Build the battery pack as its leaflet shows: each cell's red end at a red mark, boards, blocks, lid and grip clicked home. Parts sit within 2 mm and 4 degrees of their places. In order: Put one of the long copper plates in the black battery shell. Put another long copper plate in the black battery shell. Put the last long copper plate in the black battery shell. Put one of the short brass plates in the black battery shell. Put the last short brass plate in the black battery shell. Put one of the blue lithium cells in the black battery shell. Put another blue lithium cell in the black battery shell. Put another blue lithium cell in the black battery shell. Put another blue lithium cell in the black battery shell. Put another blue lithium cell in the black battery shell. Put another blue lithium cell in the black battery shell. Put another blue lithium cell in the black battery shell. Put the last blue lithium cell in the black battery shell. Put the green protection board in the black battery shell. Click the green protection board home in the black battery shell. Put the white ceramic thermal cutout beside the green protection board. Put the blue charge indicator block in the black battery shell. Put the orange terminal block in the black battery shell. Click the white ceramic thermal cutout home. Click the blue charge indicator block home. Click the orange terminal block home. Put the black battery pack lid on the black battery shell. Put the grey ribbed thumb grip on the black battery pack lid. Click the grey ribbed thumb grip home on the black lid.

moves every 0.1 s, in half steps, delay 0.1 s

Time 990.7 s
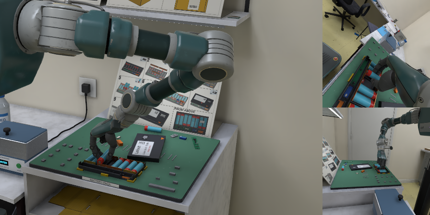C520 R466656570502599513407498536014t515533624i523561625m506561625r490542556l478542551e534561511

R497502500493500502500
R496502502490500502500
R496500502492500503500
R494498500492500503500
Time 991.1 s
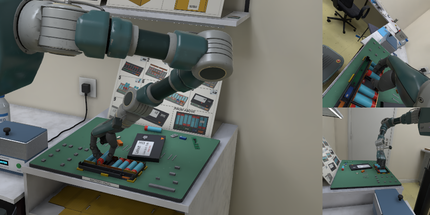C520 R466656570500600506407498536014t515533624i523561625m506561625r490542556l478542551e534561513

hold
hold
R499500499
hold
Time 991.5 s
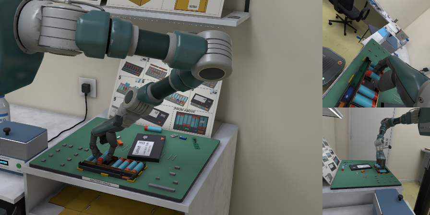C520 R465656570499600504407498536014t515532624i523561625m506561625r490542556l478542551e534561514

hold
Rt500510498i500496499m500496499r500501500
Rt500503499i500499499m500499499
Rt500499500i500501500m500501500r500499500
Rt500499500i500502500m500501500r500499500
